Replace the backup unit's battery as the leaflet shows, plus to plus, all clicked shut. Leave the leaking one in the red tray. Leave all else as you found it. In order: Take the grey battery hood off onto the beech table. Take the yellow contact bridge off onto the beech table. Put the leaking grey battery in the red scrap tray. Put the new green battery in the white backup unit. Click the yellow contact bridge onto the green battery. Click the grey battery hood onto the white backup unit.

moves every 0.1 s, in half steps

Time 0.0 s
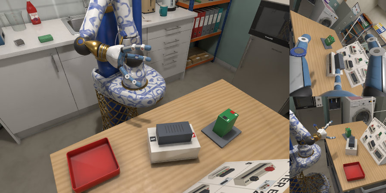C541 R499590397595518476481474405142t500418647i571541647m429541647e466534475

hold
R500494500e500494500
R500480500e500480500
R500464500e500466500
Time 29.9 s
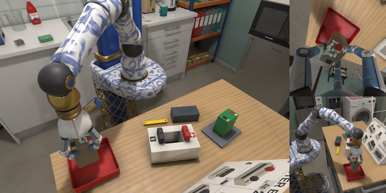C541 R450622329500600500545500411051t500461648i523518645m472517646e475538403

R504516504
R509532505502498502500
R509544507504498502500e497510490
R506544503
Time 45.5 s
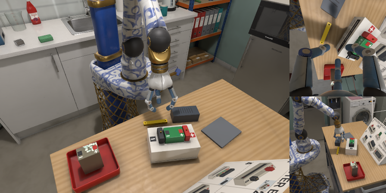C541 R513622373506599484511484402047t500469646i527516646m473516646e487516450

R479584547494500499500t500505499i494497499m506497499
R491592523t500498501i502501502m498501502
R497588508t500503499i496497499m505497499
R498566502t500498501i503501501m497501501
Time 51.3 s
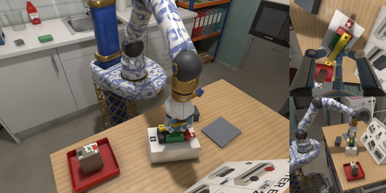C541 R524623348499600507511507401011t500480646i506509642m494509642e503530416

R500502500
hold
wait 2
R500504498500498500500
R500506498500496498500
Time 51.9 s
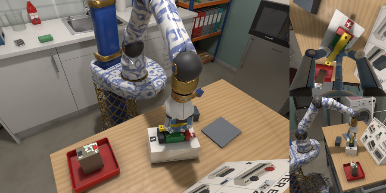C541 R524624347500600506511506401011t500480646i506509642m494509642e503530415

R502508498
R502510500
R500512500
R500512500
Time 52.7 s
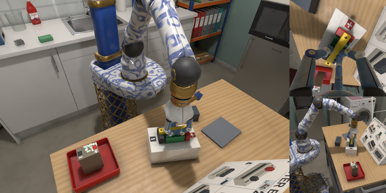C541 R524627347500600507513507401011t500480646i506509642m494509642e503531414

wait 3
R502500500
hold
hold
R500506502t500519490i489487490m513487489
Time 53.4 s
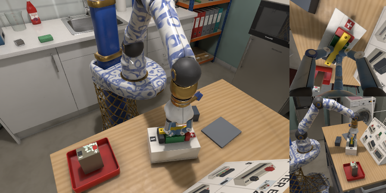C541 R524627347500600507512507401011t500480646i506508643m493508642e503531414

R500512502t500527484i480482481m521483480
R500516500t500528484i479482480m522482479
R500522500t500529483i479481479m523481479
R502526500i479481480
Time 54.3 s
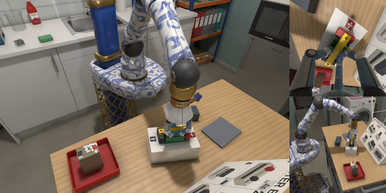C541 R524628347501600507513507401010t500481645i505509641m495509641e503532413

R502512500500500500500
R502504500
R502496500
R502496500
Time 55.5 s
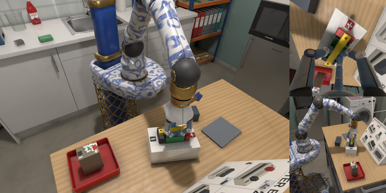C541 R524628347501600507513507401015t500479646i507511643m493511643e503531414

Rt500497500i503501500m498501500
Rm498501500
Rt500500499i503501500m497501500
R500496500t500501500i508501502m493501502
R500484500t500500501i510501503m491501503
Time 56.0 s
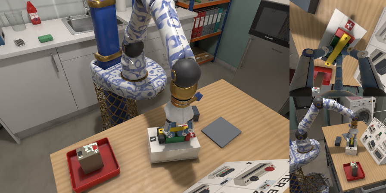C541 R524627347501600507513507401024t500477646i513512644m487512644e503531414

R503468508498500498500t500499501i509501503m491501503
R511452529491500495500t500498501i506501502
R524450554485500490500t500495500i506502501m493502501
R535470581480500484500t500490500i510504501m490505501
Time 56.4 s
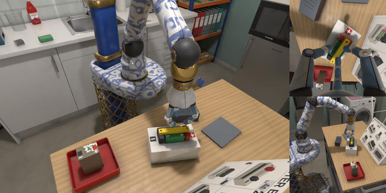C541 R527619353505600500513500401034t500474647i521513646m479513646e500525424

R543490594476502483500t500486500i514507500m486507501
R545498600474502481500t500483500i516508500m484508500
R545504600474502481500t500483500i516509500m484509500
R543520596474502481500t500484500i515508500m485508500
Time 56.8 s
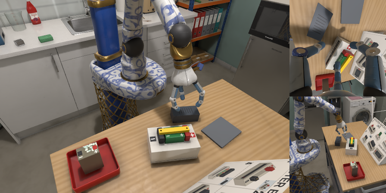C541 R538619376519596478509476403077t500452647i540523647m460523647e492517446

R540540584478500484500t500490500i510506500
R529562559485500488500
R516570534491500493500
R508554515498500496500
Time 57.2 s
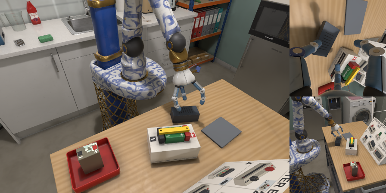C541 R543630386525591468507465407093t500445647i547527647m453527647e491516451

R503532506
R500514502
R500504500
hold
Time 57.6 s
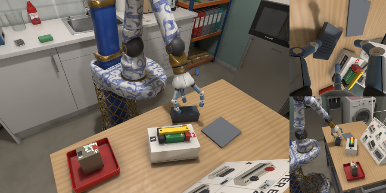C541 R544635387526591468507465407093t500445647i548527647m453527647e493517448

hold
hold
R500502500502500502500
R500506500507500505500
R502510498513500511500
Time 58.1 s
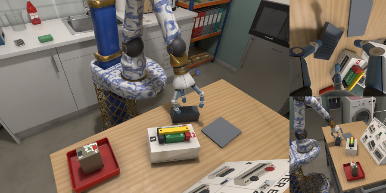C541 R544635387524593471507469405093t500445647i548527647m453527647e494517448

R502514498518500516500
R502518498522500520500
R502520498527502521500
R504522498527502521500
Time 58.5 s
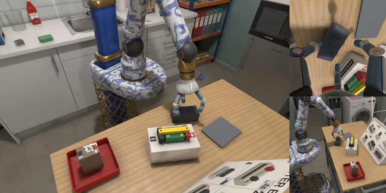C541 R544639387510599488510487401094t500445647i548527647m453527647e500519440

R504524498524500519500
R502536500518500514500
R500546500511502509500t500503500i498499500m502499500
R500542500t500509500i493496500m507496500
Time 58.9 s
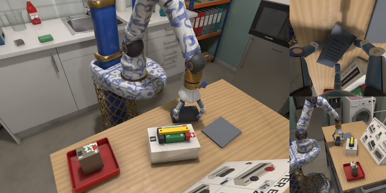C541 R544646387501600499510499401093t500446647i547527647m453527647e508524430

R500530500500500502500t500512500i490494500m510494500
R500514500t500512500i490494500m510494500
Rt500504500i490494500m511494500
Rt500498500i490494500m499501500
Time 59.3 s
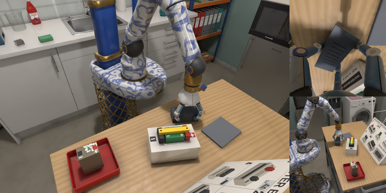C541 R544650387500600500510500401074t500454647i539523647m462523647e510526428

Rt500505499i496497499m504497499
Rt500514497i491493497m511492497
Rt500521496i482488494m521487494
Rt500521496i479486493m521487494
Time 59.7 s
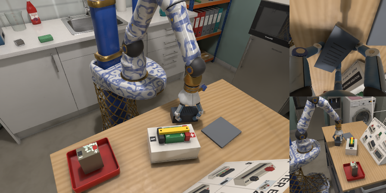C541 R544650387500600500510500401064t500455646i531522646m470521646e510526428

Rt500522495i479484493m518486494
Rt500523495i488485495m510486496
Rt500522495i493485496m507485496
Ri493484496m507484496
hold
R500498500i494483496m506483496
R500486500
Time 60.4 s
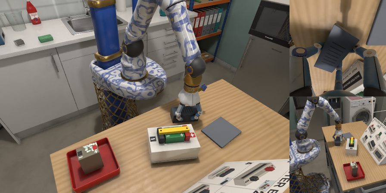C541 R544650387500600500510500401058t500455647i525521645m474521645e510526428

R500470500i495483496m505483496
R498442500i489488495m512488495
R498418498
R495402492
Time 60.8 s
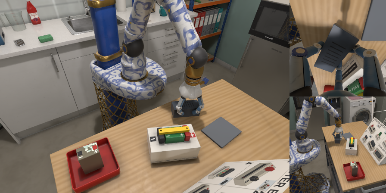C541 R544639387500600499510499401058t500454647i525520645m475520645e505522434

R492398483
R482404464
R471418443
R463444422
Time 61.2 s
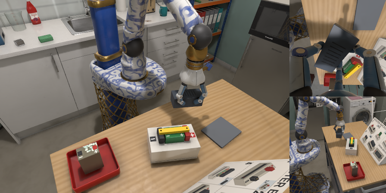C541 R540619380500600499510499401058t500454647i525520645m475521645e498519439

R457466406
R455486400500498502500
R453496401
R455500406
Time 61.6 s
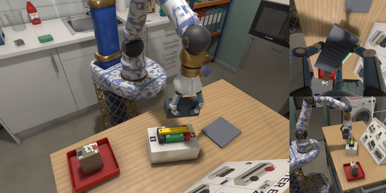C541 R532614362500600501511501401058t500454647i525520645m475521645e500523429

R461502418
R473506443
R484508468i489487495m510486495
R492506487
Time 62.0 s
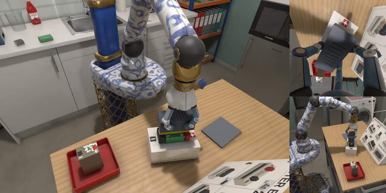C541 R524615346500600501511501401058t500454647i525520645m475521645e501527419

hold
hold
hold
hold
R502510500502500500500
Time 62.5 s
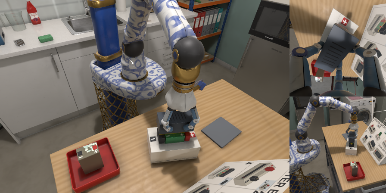C541 R524616346500600500511500401058t500454647i525520645m475521645e501527419

R504522498504498502500
R502532498504498502500
R502538500
R500540500e498510484
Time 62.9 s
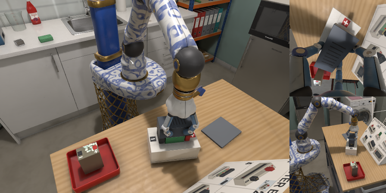C541 R524622346499600503512503401058t500454647i525520645m475521645e502530416

R500540500
R500538500
R502528502
R500516500
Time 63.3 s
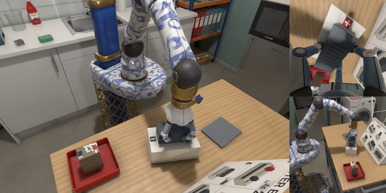C541 R524630346499600502512503401057t500454647i525520645m475520645e502532413

Ri490486495m510485495
hold
hold
R502508502t500532491i481481489m520480489
R502514502t500536488i476478485m524477485
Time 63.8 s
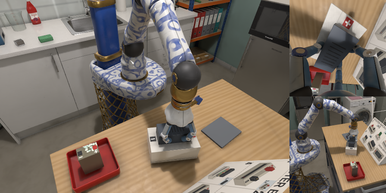C541 R524631346499600503512503401057t500454647i524520644m475520645e502532413

R502520500m525477485
R502528500m524477485
R502532500i478479487m524479486
R502534500
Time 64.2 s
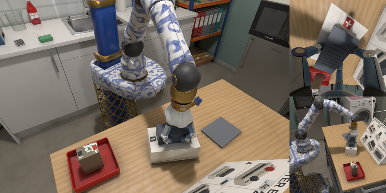C541 R524632346499600503512503401053t500456645i521521642m478521643e503532412

R502534498
hold
hold
R502520500
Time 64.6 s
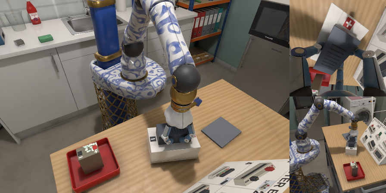C541 R524632346499600504512504401050t500456645i518521641m482521642e503533411

R502510500
R502500500
R502492500
R502492500
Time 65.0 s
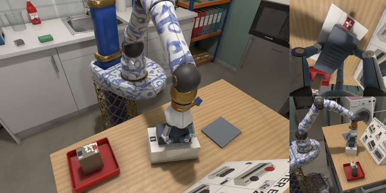C541 R524632346499600504512504401051t500456645i518521642m482521642e502533412

R502492500
hold
hold
R502496500t500518497i490490495m511490495
Rt500501500i499500500m501500500
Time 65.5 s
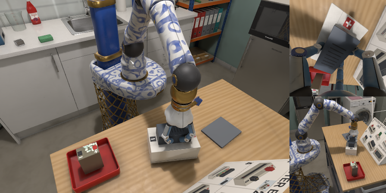C541 R524632346499600503512503401051t500455646i518522643m482522643e502532413

R502498500t500499500i501500500m499500500
Rt500499500i502500500m498500500
Rt500499500i502500500m498500500
Rt500498500i503500500m497500500
Rt500492500i516505502m485505502
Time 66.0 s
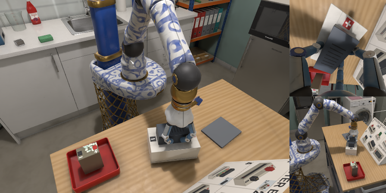C541 R524631346499600503512503401056t500452646i519523643m480523643e503532413

Rt500488500i525510502m474507502
Rt500492501i523504503m478504502
R500498498t500501501i510498502m491499501
R500486500t500499501i506498501m494500501
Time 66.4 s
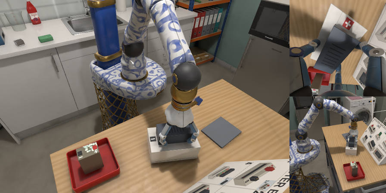C541 R525631346499600502512502401091t500442646i543529646m457528646e503532413

R498472500t500495500i506501500m494502500
R498446502t500495500m494502500
R498426502498500498500t500499500
R497418510487500495500t500503500i502501500
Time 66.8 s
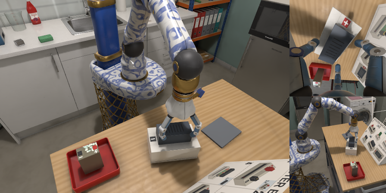C541 R524621346500600501512501401100t500439647i549529646m451529646e501529417

R492426519477502492500
R491442525471502489500
R491458525466500488500
R491466523466500488500
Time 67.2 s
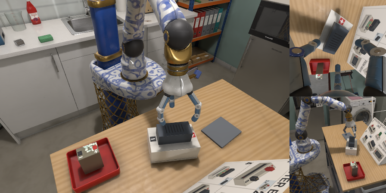C541 R523608350507598480510480403099t500442647i550529646m451529646e494520435

R491468525466500488500
R491468525466500488500
R489468525466500488500
R491470523469500489500
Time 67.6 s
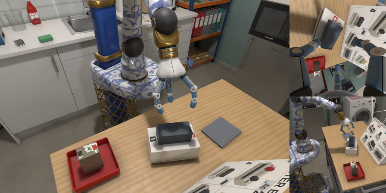C541 R521601354516589456507455411099t500442647i550529646m451529646e486516453

R492474521473500489500
R496480515479500492500
R497488508487500495500
R498496504
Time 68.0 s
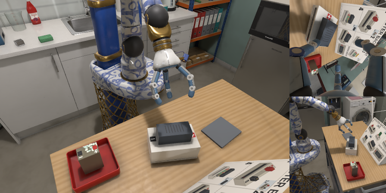C541 R520597357520579442504441420099t500442647i550529646m451529646e481516463

R500498502498500500500
R500500500
hold
hold
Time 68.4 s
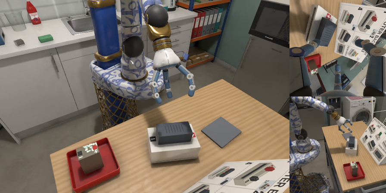C541 R520596357520579442504440420099t500442647i550529646m451529646e481516464

hold
hold
hold
hold
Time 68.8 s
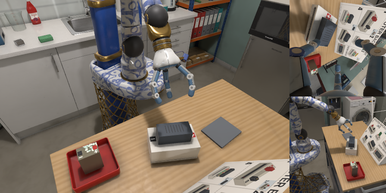C541 R520597357520579442504440420099t500442647i550529646m451529646e481516464

hold
hold
hold
hold
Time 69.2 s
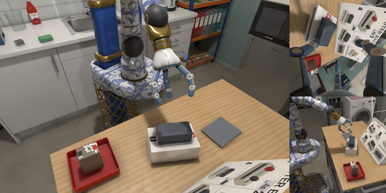C541 R520597357520579442504440420099t500442647i550529646m451529646e481516464

done
